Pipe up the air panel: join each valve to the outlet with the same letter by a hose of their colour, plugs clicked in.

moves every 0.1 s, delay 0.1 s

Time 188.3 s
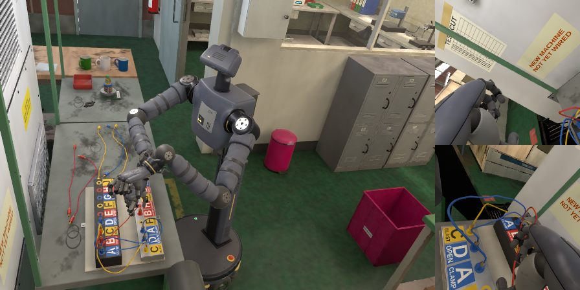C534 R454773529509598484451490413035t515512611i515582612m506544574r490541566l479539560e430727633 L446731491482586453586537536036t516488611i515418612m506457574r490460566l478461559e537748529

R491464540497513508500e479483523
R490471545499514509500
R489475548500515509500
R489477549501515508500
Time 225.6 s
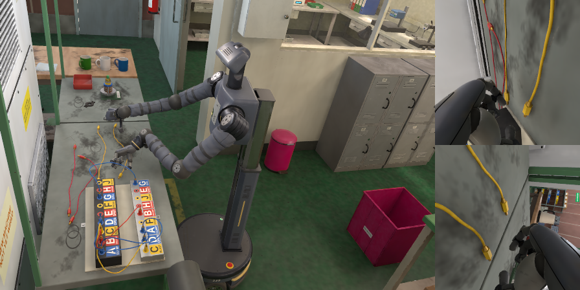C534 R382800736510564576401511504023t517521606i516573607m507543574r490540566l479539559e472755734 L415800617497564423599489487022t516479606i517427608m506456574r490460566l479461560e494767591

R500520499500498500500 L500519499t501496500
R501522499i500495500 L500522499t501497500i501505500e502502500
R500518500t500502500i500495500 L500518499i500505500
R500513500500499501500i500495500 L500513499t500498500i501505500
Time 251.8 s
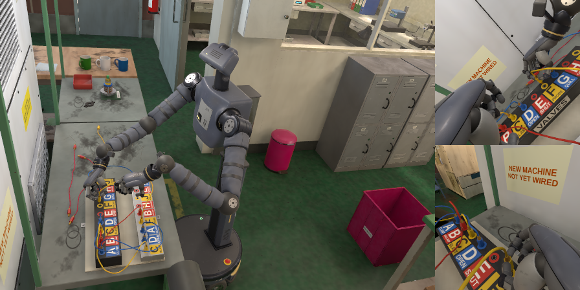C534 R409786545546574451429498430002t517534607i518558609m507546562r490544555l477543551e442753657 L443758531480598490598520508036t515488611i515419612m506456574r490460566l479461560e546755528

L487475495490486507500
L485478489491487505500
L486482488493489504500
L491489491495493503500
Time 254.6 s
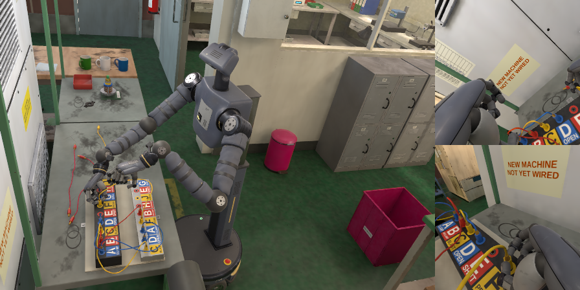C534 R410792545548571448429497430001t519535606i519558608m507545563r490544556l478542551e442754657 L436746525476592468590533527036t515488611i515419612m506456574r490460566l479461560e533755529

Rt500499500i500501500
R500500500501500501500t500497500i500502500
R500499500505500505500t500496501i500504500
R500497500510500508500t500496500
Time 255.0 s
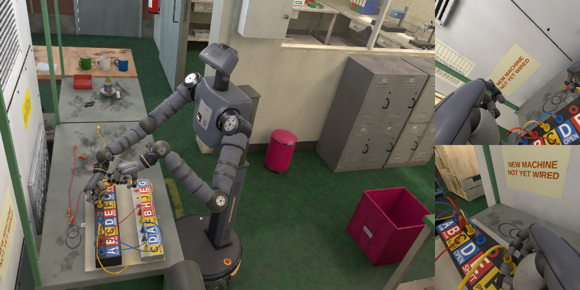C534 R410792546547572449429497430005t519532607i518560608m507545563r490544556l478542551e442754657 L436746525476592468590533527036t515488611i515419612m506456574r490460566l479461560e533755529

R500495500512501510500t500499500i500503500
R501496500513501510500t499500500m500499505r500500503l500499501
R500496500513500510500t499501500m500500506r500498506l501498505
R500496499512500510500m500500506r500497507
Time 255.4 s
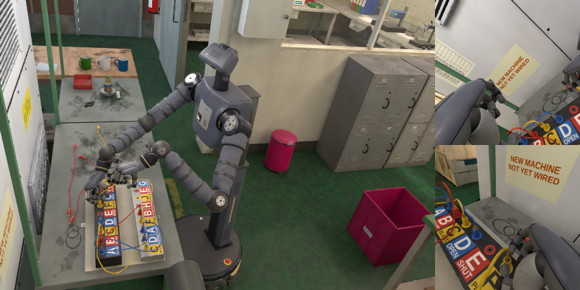C534 R409791546535586463429499430008t519530607i518563608m507544566r490543558l478541552e440751656 L436746525476592468590533527036t515488611i515419612m506456574r490460566l479461560e533755529

R501496499512500510500m500500506r500498505e493484492
R501496499513500510500t499500500r500500502l501499503e491479491
R500496500513500510500m500499503r500500502e492478489
R500497500512500509500l500500502e495479488
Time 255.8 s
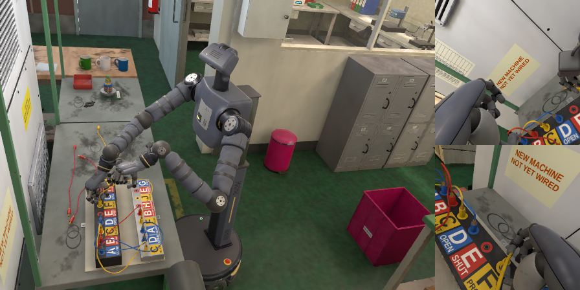C534 R409790546519596480429499430008t518531607i518563608m507544573r490541564l479539557e437744652 L436746525476592468590533527036t515488611i515419612m506456574r490460566l479461560e533755529

R500498500507500506500l500500502
Rr500499501
Rl500500501
Rm499500501
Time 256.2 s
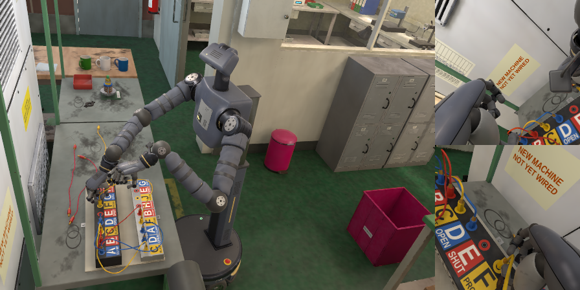C534 R408789547512599488429500430007t518531607i518563608m507543574r490540566l479539559e436738649 L436746525476592468590533527036t515488611i515419612m506456574r490460566l479461560e533755529

hold
Rt500504500i500495500
Rt500505500i500494500
Ri500494500
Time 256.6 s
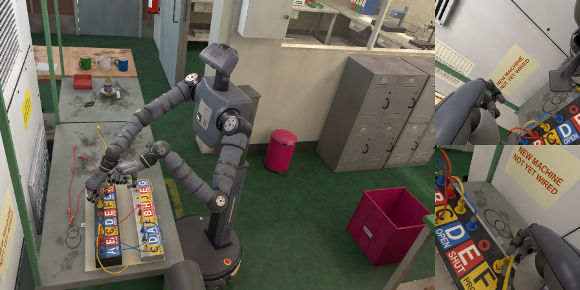C534 R408789547512598488429500430002t517534607i518560609m506543574r490540566l479539559e436738649 L436746525476592468590533527036t515488611i515419612m506456574r490460566l479461560e533755529

Ri501494499
Rt500501500i501494499
Rt500502499i501494499
Rt501506495i501492495m500500498r500500499l500501499
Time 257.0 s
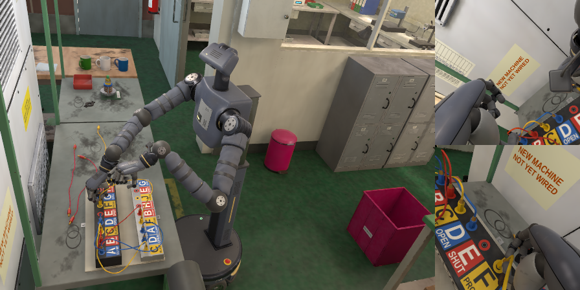C534 R408789547512598487429500430000t517535607i519555609m506543574r490540566l479539559e436738649 L436746525476592468590533527036t515488611i515419612m506456574r490460566l479461560e533755529

Rt502516489i503485488m501500497r500500497l501500498
Rt504525483i506477481m501500497l501500497
Rm500500497r500500497l501500497
Rm500500497r500500497
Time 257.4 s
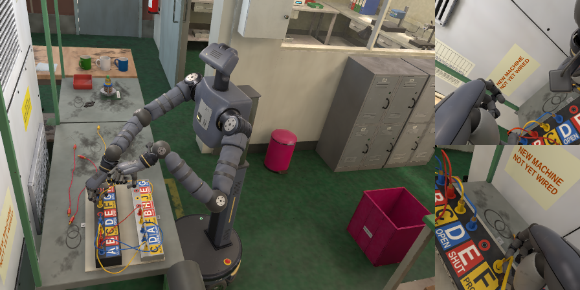C534 R408789547512598487429500430000t517535607i519554608m507543571r490540563l479539557e436738649 L436746525476592468590533527036t515488611i515419612m506456574r490460566l479461560e533755529

R500501500t504525482i506476481m500500497r500500497l500500498
R500503500t504526482i506476480m500500497r500500497l500500498e498496500
R500508501501500499500e498495499
R499512502m500500497r500501497l500501498e499497499
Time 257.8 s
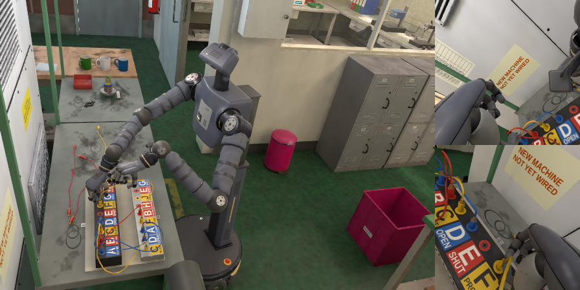C534 R408789546512598487429500430000t518535607i519554609m507543567r490540560l479539554e436738649 L436746525476592468590533527036t515488611i515419612m506456574r490460566l479461560e533755529

R498517503502501499500e501500497
R498520503503501498500e503501497
R498518502m500501498r499501499l500501499
hold
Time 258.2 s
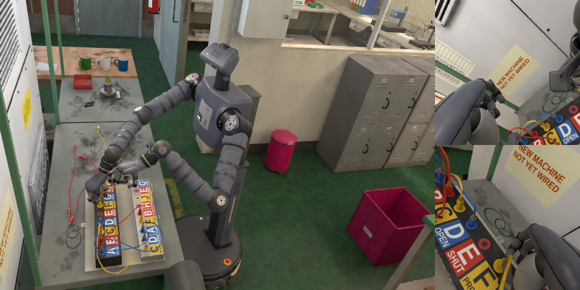C534 R408791547513598488428501430000t518535607i519554608m507543565r490541557l479540552e435735648 L436745526476592468590533527036t515488611i515419612m506456574r490460566l479461560e534755529

hold
Ri506476481m500501499r500501499l500501499
hold
hold
R501508501501500501500t503524484i505478483r500501500e499500504 L501501492498496499500
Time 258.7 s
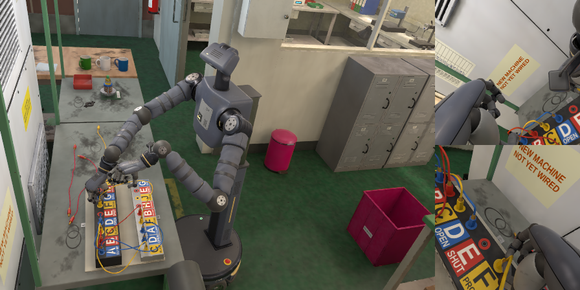C534 R408791547514598488429502430000t518535607i519554608m507545563r490542556l478542551e435735648 L436745526476592468590533527036t515488611i515419612m506456574r490460566l479461560e534755529

R502502500500500501500t501513492i502490491m500499504r500500503l500499501e497498506 L504501485496492498500
R502501500499500501500t500495498i499509498m500499508r500499504l500499504e497499504 L507501481494489498500
R502500500t499486500i498519499m500501508r500498508l501498508 L510500480493487498500
R501498500t499484501i497521501m500500506r500499504 L512500479493487497500
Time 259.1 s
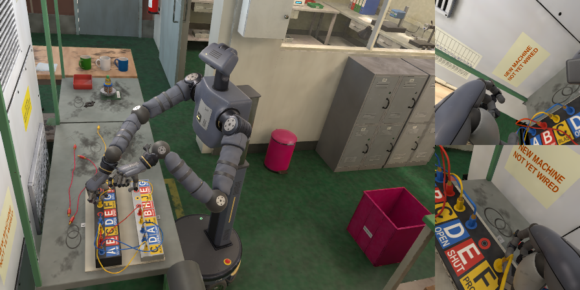C534 R408791547512598487428500430002t518534605i520558606m507544569r490541560l478541554e434735649 L439746519483590459587533536036t515488611i515419612m506456574r490460566l479461560e534754529

R499495502i498511501m500499504r500500502 L512500479493487497500
R494487506t499497500r500500502 L511500479493487496500
R489477510499499500500i499499500l500499501 L509500480494487496500
R484469513498497500500r500500502 L507499484495489497500
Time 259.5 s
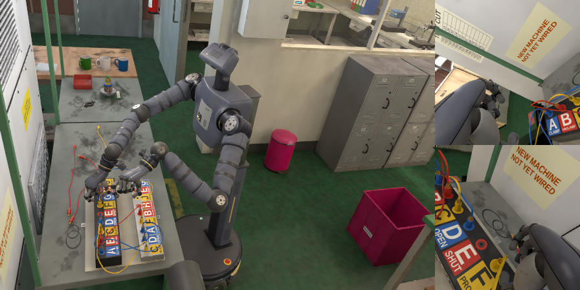C534 R407787548512598487429500430023t517520606i517574608m507543574r490540564l479540559e433734651 L445746509497586449580533550036t515488611i515419612m506456574r490460566l479461560e534753528

R480468515496496500500 L506500489496493498500
R474476516493493501500r500500501 L504500494498497499500
R469486517490491502500 L502500498499499499500
R467495518488490502500
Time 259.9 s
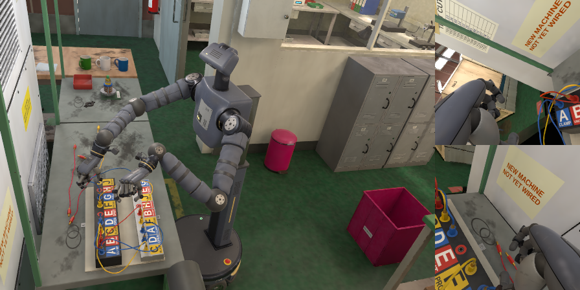C534 R396775554512597480435493424022t516521606i517573608m507543574r490540566l478539560e427730659 L448745505504583445577533555036t515488611i515419612m506456574r490460566l479461560e533752527

R466501519488490503500
R465506522488491504500
R465508525489492505500
R468510529491494506500
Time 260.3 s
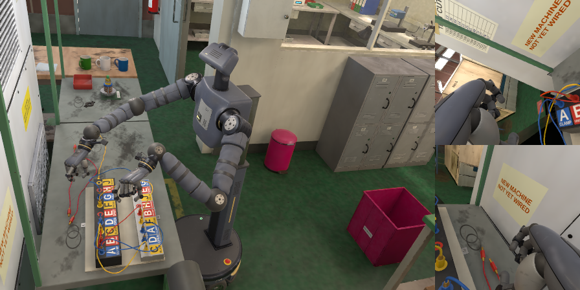C534 R381775562513593465447476419022t516521606i517573608m507543574r490540566l478539560e425734668 L448745505504583445577533555036t515488611i515419612m506456574r490460566l479461560e533752527

R471512531493497507500
R474515533495501509500e502513523
R477515535497505510500
R481516537500508511500
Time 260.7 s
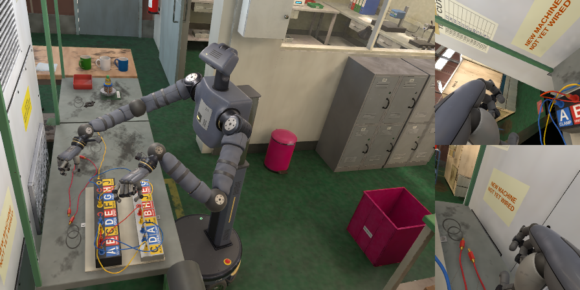C534 R367781575503590456452463421022t516521606i517573608m507543574r490540566l478539560e425740675 L448745505504583445577533555036t515488611i515419612m506456574r490460566l479461560e533752527

R484515537502511511500
R488515534503512510500
R491514531504512510500
R492512529505513509500e516524517
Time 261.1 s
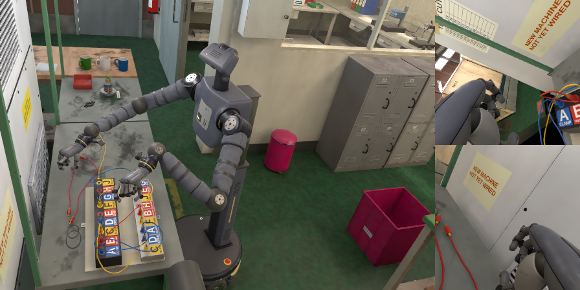C534 R359787590481589459446456428022t516521606i517573608m507543574r490540566l478539560e426744690 L448745505504583445577533555036t515488611i515419612m506456574r490460566l479461560e533752527

R492511530506514509500
R493510531508515508500
R493509530509516508500
R494508529509516507500
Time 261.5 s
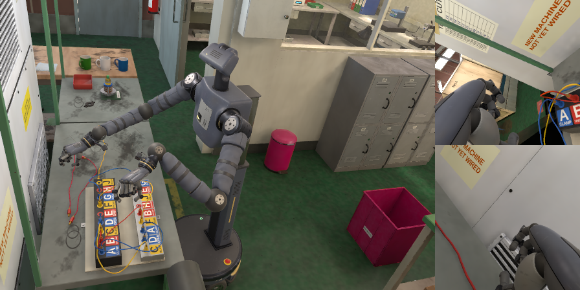C534 R354793605461589476436455438022t516521606i517573608m507543574r490540566l478539560e436758696 L448745505504583445577533555036t515488611i515419612m506456574r490460566l479461560e533752527

R495507529510515507500
R495504529511515506500
R495503529511515505500
R495502528511514504500
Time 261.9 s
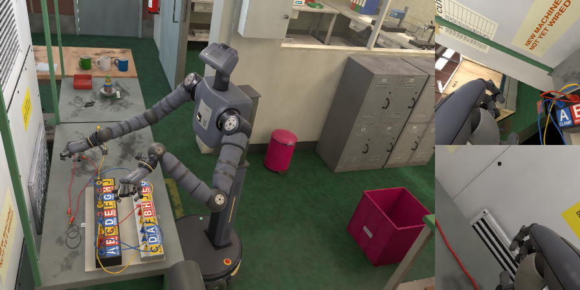C534 R351794617450587496428456446022t516521606i517573608m507543574r490540566l478539560e441764696 L448745505504583445577533555036t515488611i515419612m506456574r490460566l479461560e533752527

R496501527512514503500
R496500528512514501500
R496501528512513500500
R495502527513512499500
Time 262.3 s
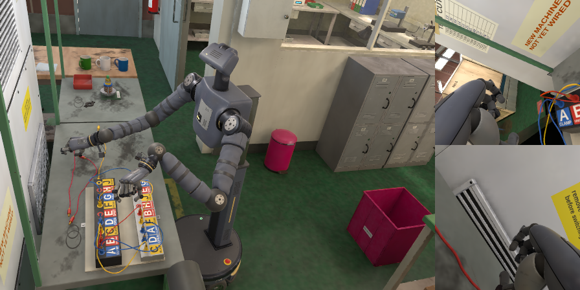C534 R348795631449583521419462455022t516521606i517573608m507543574r490540566l478539560e443766695 L448745505504583445577533555036t515488611i515419612m506456574r490460566l479461560e533752527

R495504527513511497500e493494495
R495505526513510495500e491492495
R495506526513510494500
R495507525512508493500
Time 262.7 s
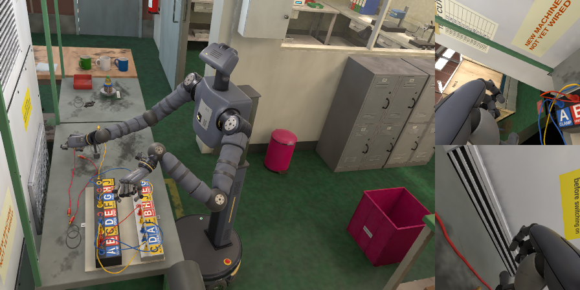C534 R346797645459578548410475464022t516521606i517573608m507543574r490540566l478539560e440763692 L448745505504583445577533555036t515488611i515419612m506456574r490460566l479461560e533752527

R495506526512507492500
R495506526511507491500
R495504526511506490500
R495503526511505490500
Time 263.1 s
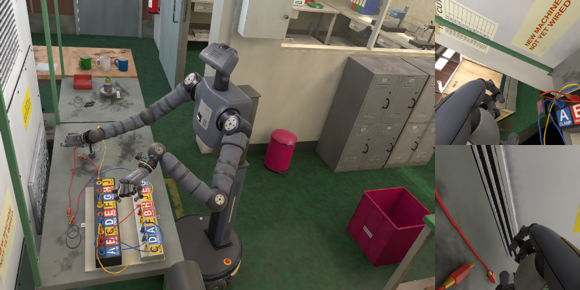C534 R343799657475572565405493470022t516521606i517573608m507543574r490540566l478539560e436759689 L448745505504583445577533555036t515488611i515419612m506456574r490460566l479461560e533752527

R495503526510504490500
R496502522508503491500
R497501516506502493500
R499500509504501496500
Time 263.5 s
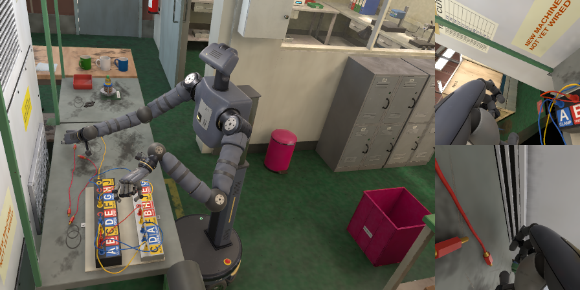C534 R342800666486565574404508475022t516521606i517573608m507543574r490540566l478539560e434756687 L448745505504583445577533555036t515488611i515419612m506456574r490460566l479461560e533752527

hold
hold
R500511500t500503500i500498500
R500522501500499501500t501505500i501495500
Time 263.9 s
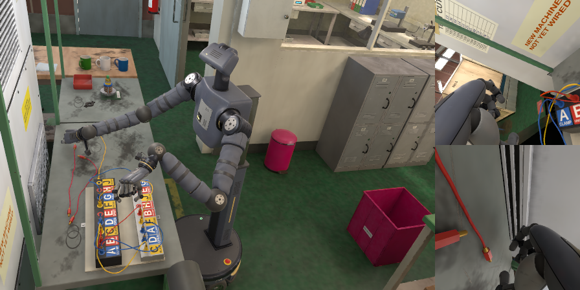C534 R341800668488564576404511475022t516521606i517573608m507543574r490540566l478539560e433754686 L448745505504583445577533555036t515488611i515419612m506456574r490460566l479461560e533752527

R500522500
R500517500t501503500i501495500
R500513500i500495500
R501510500t500502500i500495500
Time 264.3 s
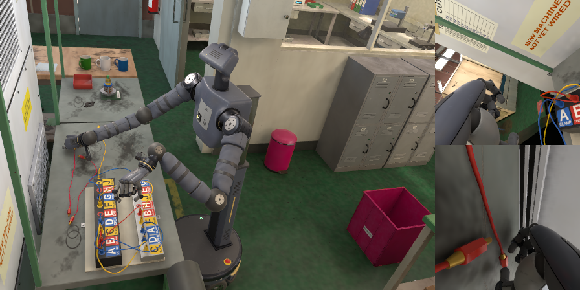C534 R341809668487564576404510475014t517526606i518567608m507543574r490540566l478539560e434755684 L448745505504583445577533555036t515488611i515419612m506456574r490460566l479461560e533752527

R500505500t500502500i500495500
Rt500503500i500495500
R501504501t500504500
R502504501499500500500t500504500i500495500
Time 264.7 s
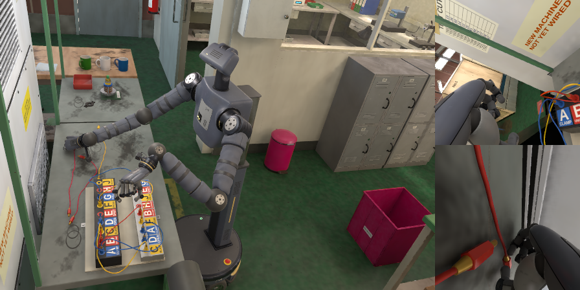C534 R341810668486564576404509475009t517529606i518562608m507543574r490540566l478539560e434755682 L448745505504583445577533555036t515488611i515419612m506456574r490460566l479461560e533752527

R503504502498500505500t500503500
R505504502498500512500t500503500i500495500
R506504502497500515500t500501500i500495500
R506502502497500514500t501507496i501492495m500500499r500500499l501501499
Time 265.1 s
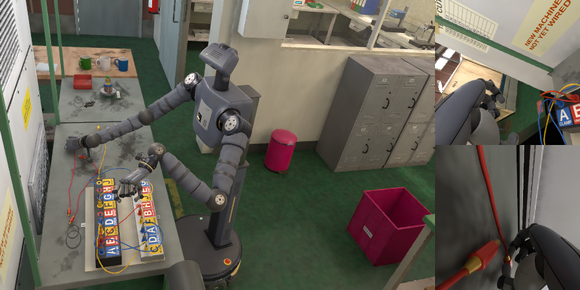C534 R342810668478564573403496474003t517533606i518559608m507543574r490540566l478539560e436758686 L448745505504583445577533555036t515488611i515419612m506456574r490460566l479461560e533752527

R504499502498500508500t503515491i504484489m500500497r500500497l501500497
R502497501t504522486i505479484l501500497
R500497501500500501500t504520488i505481487m500500497r500500497l501500497
Rt502518490i504483490m500500497r500500497l501500497
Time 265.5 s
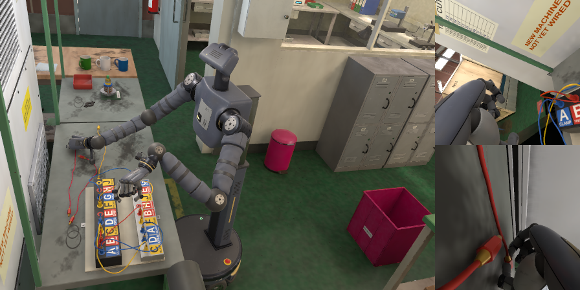C534 R343810668471564571404486474002t518534606i518558607m507543571r490540563l479539557e439762691 L448745505504583445577533555036t515488611i515419612m506456574r490460566l479461560e533752527

Rt501514493i503486493m500500497r500500497
Rt500511494i502489494m500500497r500500497l500500498
Rm500500497r500501497l500500498
Rm500500497l500500498
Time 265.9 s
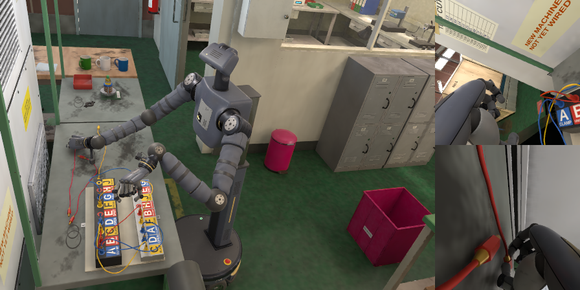C534 R343809668471564571404485474002t518534607i518557608m507543566r490541559l479539553e439762691 L448745505504583445577533555036t515488611i515419612m506456574r490460566l479461560e533752527

hold
R500499498m500501498r499501498l500501499 L500500500 B500500498
R500499496500499500500 L498500502 B500500495
R500500495 L495500503 B500500492
R499501493500499500500m500501499r500501499l500501499 L494500505500501500500 B500500489
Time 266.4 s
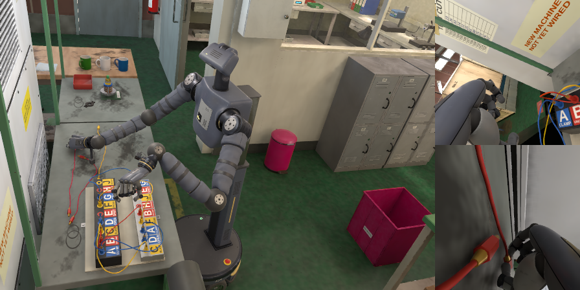C534 R343809668471564571404485474002t518534607i518557608m507544564r490541557l479540552e439762691 L447745505504583445577533555036t515488611i515419612m506456574r490460566l479461560e531752527

R498500490500499500500 L493500506500502500500 B500500486
R498500487500498500500 L493500506500502500500 B500500483
R498500483500497500500 L494500505 B500500481
R498499480500497500500 L496500504500501500500 B500500479
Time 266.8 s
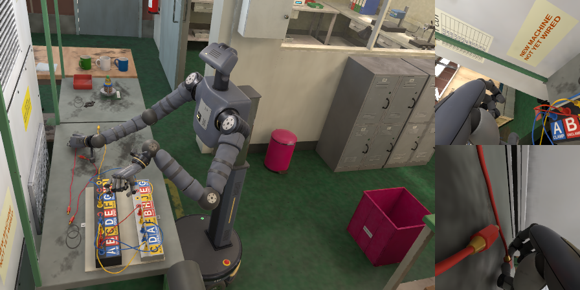C534 R343809672473564572404486476002t518534607i518557608m507545563r490542556l478541551e440761692 L438745511501583445580533550036t515488611i515419612m506456574r490460566l479461560e524752529

R497499477500496500500 L497500503 B500500478
R497500475500496500500 L497499503 B500500478
R496500472500496500500 B500500478
R495500472500496500500 L500500500 B500500479
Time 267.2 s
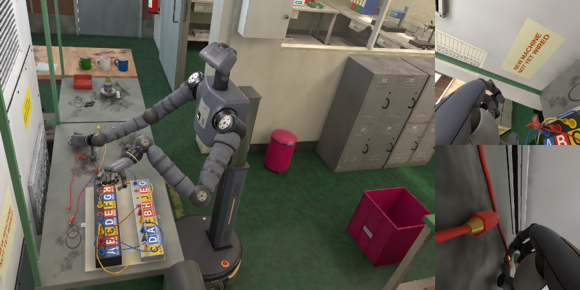C534 R343809675474564573404486478002t518534607i518557608m507545563r490542556l478541551e443759691 L426745521496583445584533543036t515488611i515419612m506456574r490460566l479461560e512752532

R496500473500496500500 B500500480
R497499473500496500500 L502500498 B500500482
R497500474500496500500 L503500497 B500500484
R496499476499496500500 L504500496 B500500486
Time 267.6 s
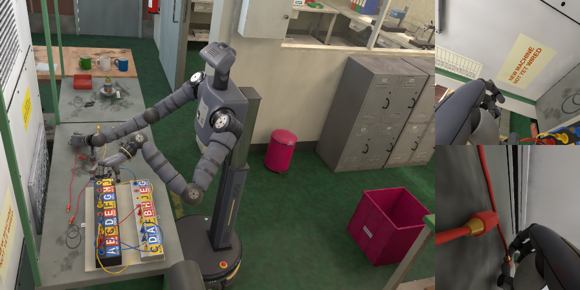C534 R343809675474563573404486478002t518534607i518557608m507545563r490542556l478541551e443757689 L420745527493583445586533539036t515488611i515419612m506456574r490460566l479461560e507752533

R497499479500497500500 L504500496500499500500 B500500489
R498499483500497500500 L505500495 B500500493
R498501485 L506500494500498500500 B500500496
R499500488500498500500 L506500494
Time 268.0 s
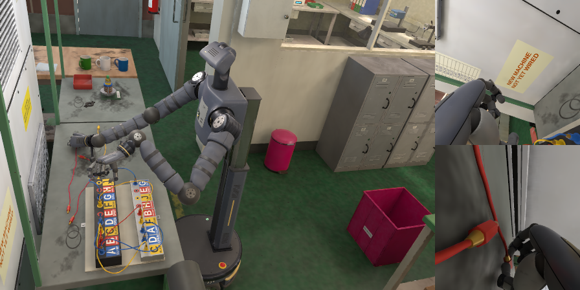C534 R343809672473564572404486476002t518534607i518557608m507545563r490542556l478541551e443753683 L417745529492583445587533537036t515488611i515419612m506456574r490460566l479461560e505752533

R499499490 L505499494500499500500
R500500495 L504499496
R499500497 L503500498500499500500
R500500499
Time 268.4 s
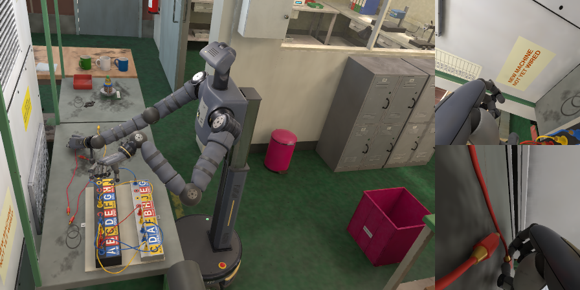C534 R343809669472564572404486475002t518534607i518557608m507545563r490542556l478541551e443752681 L419745527492583445587533538036t515488611i515419612m506456574r490460566l479461560e507752532

hold
hold
hold
R500499500 L500501500
Re500506504 L500504500e500504500
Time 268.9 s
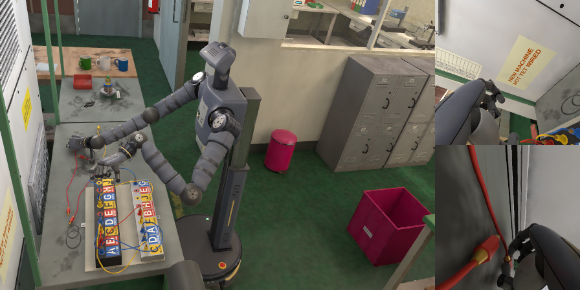C534 R343809668472564572404486475002t518534607i518557608m507545563r490542556l478541551e443752680 L420746527493583445586533538036t515488611i515419612m506456574r490460566l479461560e507752532

Re501512508 L500508500e500509500
Re501517510 L500512500e500513500
Re501519510 L500515500e500515500
Re501521510 L500517500e500517500
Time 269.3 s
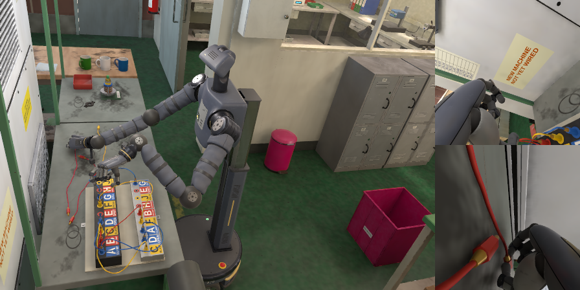C534 R343809668472564572404486475002t518534607i518557608m507545563r490542556l478541551e443756683 L420750527493583445586533538036t515488611i515419612m506456574r490460566l479461560e507756532

Re500520509 L501517500e500518500
Re499518508 L501516500e500517500
Re499516506 L500515501e500515500
R500500500e500513504 L500512501e500512500
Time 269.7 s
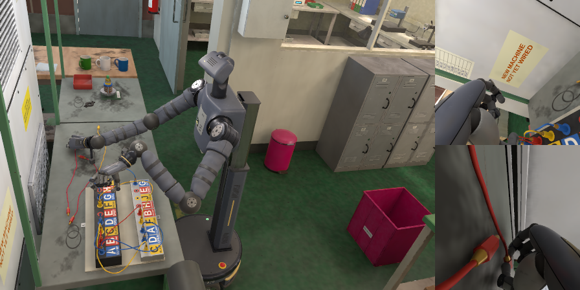C534 R343809668472564572404486475002t518534607i518557608m507545563r490542556l478541551e443765687 L420757527493583445586533538036t515488611i515419612m506456574r490460566l479461560e507764532

Re500508502 L500508500e500508500
Le500504500
hold
hold
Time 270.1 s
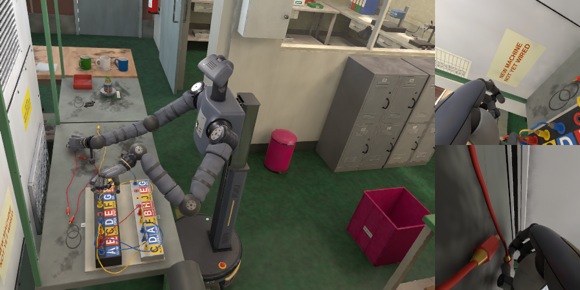C534 R343809668472564572404486475002t518534607i518557608m507545563r490542556l478541551e443769688 L420760527493583445586533538036t515488611i515419612m506456574r490460566l479461560e507767532

R506487511496499496500
R514475523491499492500
R521476536490499489500t500512493i503488492r500501500l500501500
R526483543491499487500t500515491i503485490
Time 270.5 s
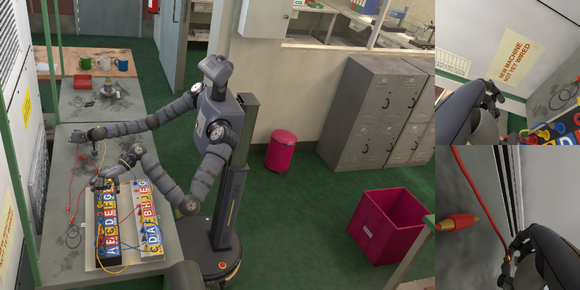C534 R346803674476571566404492474002t518534607i518557608m507545563r490542556l478541551e444772696 L419760527493583445586533538036t515488611i515419612m506456574r490460566l479461560e507767532

R528490547492499488500t500517489i504483488
R529495547492499489500t501520488i504481487
R530497548492500491500t502522486i505480484
R530498548491501493500t503524484i505478482e523502545
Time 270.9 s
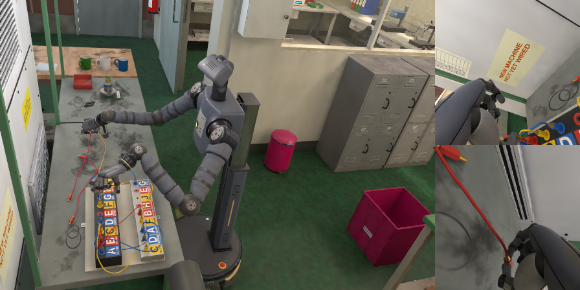C534 R358799695488582557404505473002t517534607i519557608m507545563r490543556l478542551e450775716 L419760527493583445586533538036t515488611i515419612m506456574r490460566l479461560e507767532

R530499549491501496500
R529500549491500498500
R529500548490500500500t503522486i505479484r500500499
R529500546490500502500t502520488i504481486m500500499
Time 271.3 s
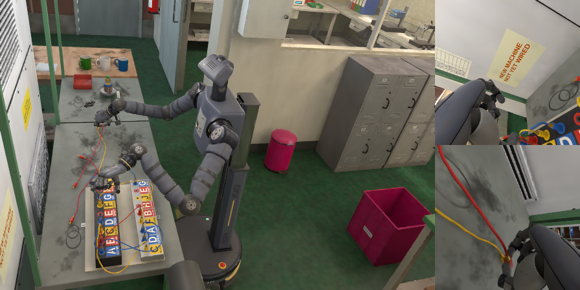C534 R370799716493589545404507472002t517534607i519557608m507545563r490543556l478542551e461776736 L420760527493583445586533538036t515488611i515419612m506456574r490460566l479461560e507767532

R526500540491500503500t501515491i503484489m500500498r500501498l500501499
R520499532492500502500t500511493i502488492
R511499518t500511494
R503500506i499489493m500500501r500500501l501499500
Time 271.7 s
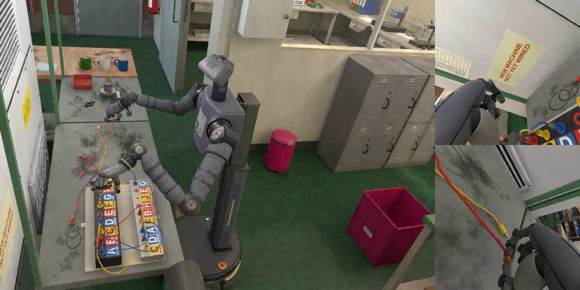C534 R379799732490594533404500471001t516535606i525556608m507545561r490544555l478543550e477775752 L420760527493583445586533538036t515488611i515419612m506456574r490460566l479461560e507767532

Rt503509496i494492495
hold
Rt505509496i496491493l500500501
hold
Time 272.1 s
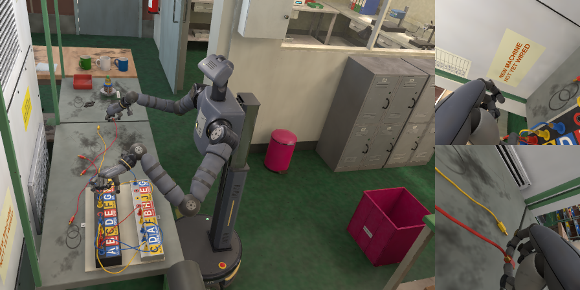C534 R379799733491594533404500471002t515535606i520558609m507545562r490544556l478542550e478774753 L420760527493583445586533538036t515488611i515419612m506456574r490460566l479461560e507767532

hold
hold
R500500499
R499500498 B500500498
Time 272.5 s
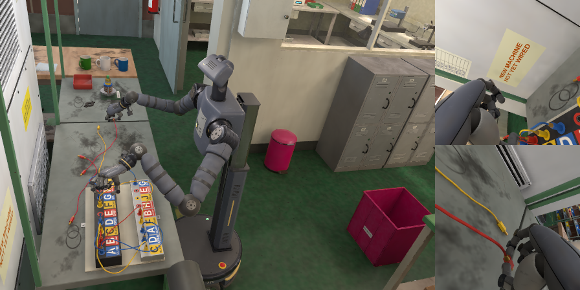C534 R379799733491594533404501471002t517534606i521557608m507545562r490544556l478542551e478774753 L420760527493583445586533538036t515488611i515419612m506456574r490460566l479461560e507767532

R498500497 L499500502 B500500495
R498500496500499501500 L496500504500501500500 B500500491
R497500494 L494500506500502500500 B500500488
R496500492499498500500 L494500508 B500500485
